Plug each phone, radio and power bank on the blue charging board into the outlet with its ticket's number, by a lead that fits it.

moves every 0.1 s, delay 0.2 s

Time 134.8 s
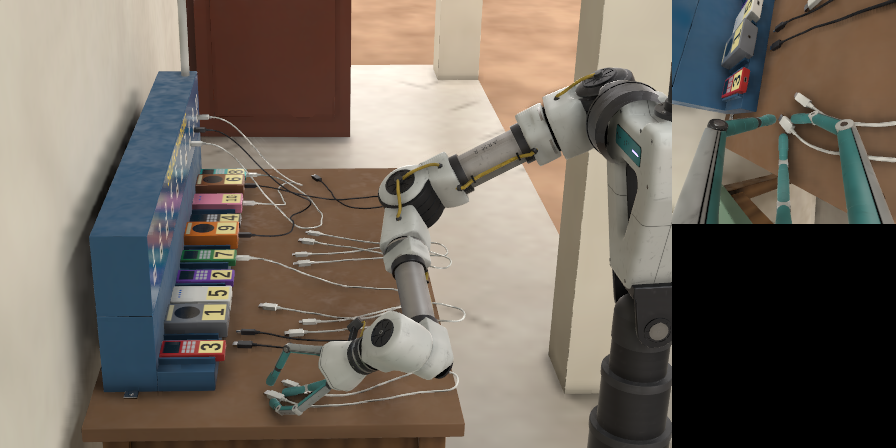C524 R477756655433560544550580467027t500479700i518508699m483509699e537689711

Rt500512496i485493495m515493495
Rt500512496i484492494m516492494
Rt500507498i487495495m513495495
Rt500493504i502506502m498506502
R501500499t500491504i501505502m500505502
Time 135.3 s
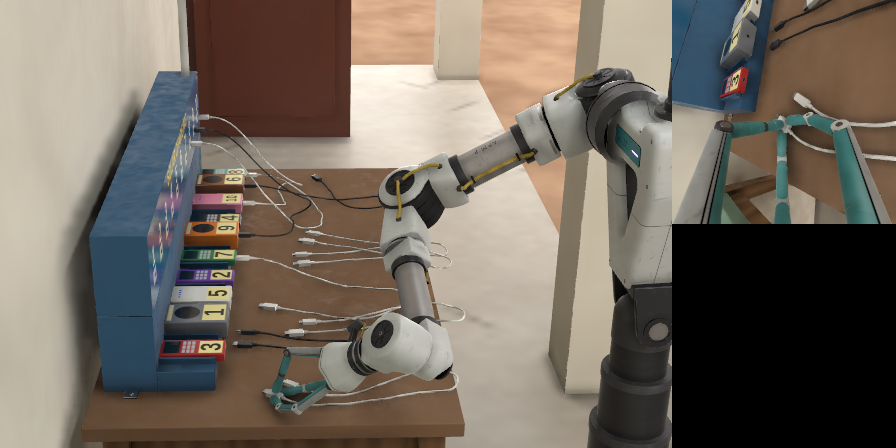C524 R477757656433560544550580467007t500494695i512502697m488502697e537689711

R501502499t500498501i494500499m507500499
Rt500508497i486494495m514494495
R500502500t500511496i483493494m517493494
hold
Ri484496494m516496494
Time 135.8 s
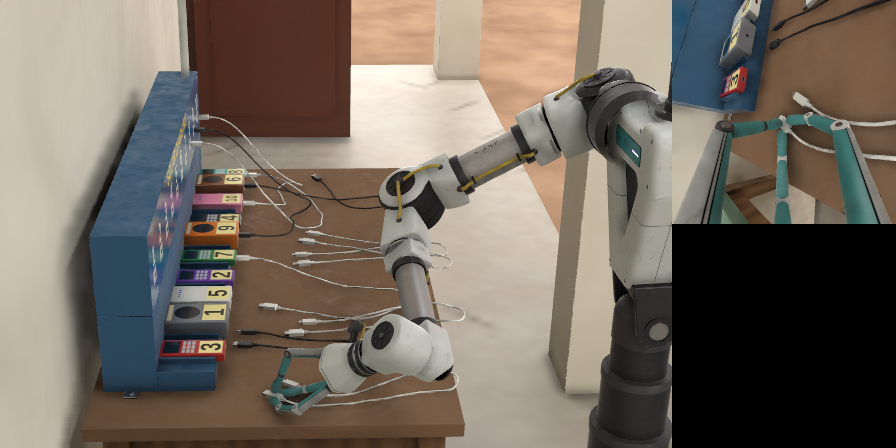C524 R477758655433560544550580467008t500493696i512503698m488503698e537689711

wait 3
Rt500502499
R501499500
Ri483496494
hold
Ri484497494
hold
hold
R500490500t500504499i481495493m519496493
R499480502t500505499i480495493m520495493
R496467508500498500500t500505498m520495492
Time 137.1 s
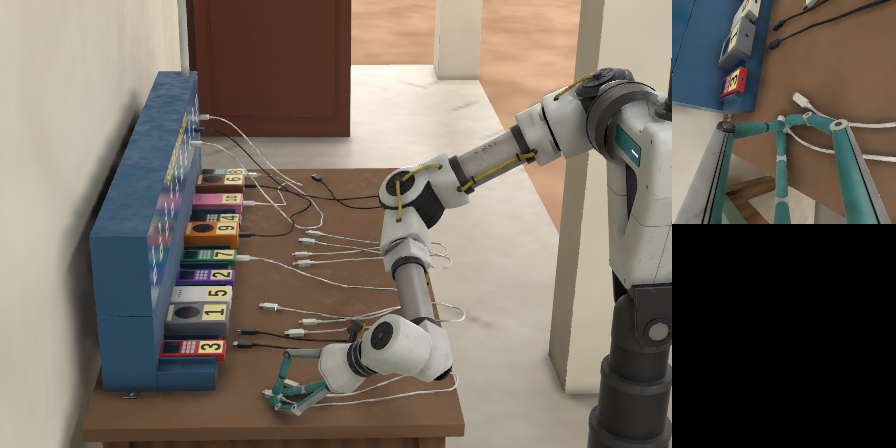C524 R477758656433560544550580467006t500495696i512502698m488502698e537689711

R493461516500496500500
R488459529500492500500e491469545
R485463542500489500500t500503499i479495492
R484474553501486500500
R485483559501485500500
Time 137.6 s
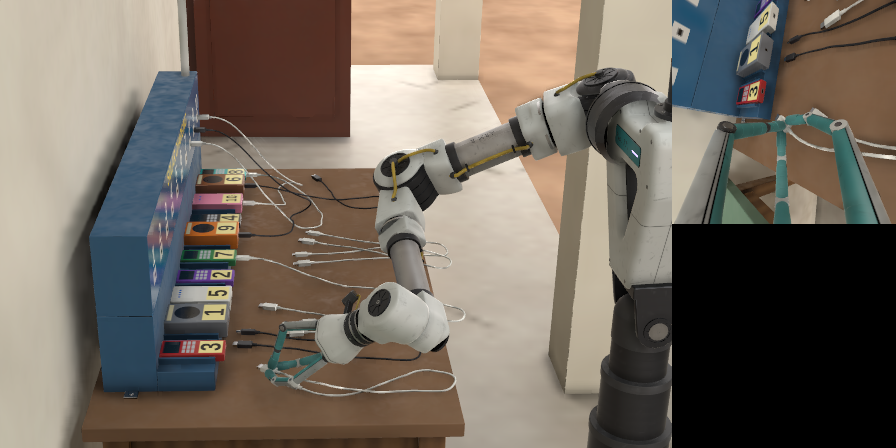C524 R474745661431560540552580470005t500496695i512502698m489502698e534682720

R485488561500485500500
R483484559500485500500m521496492
R480473550500485500500
R476460540500485500500
R474451528500485500500e525462546
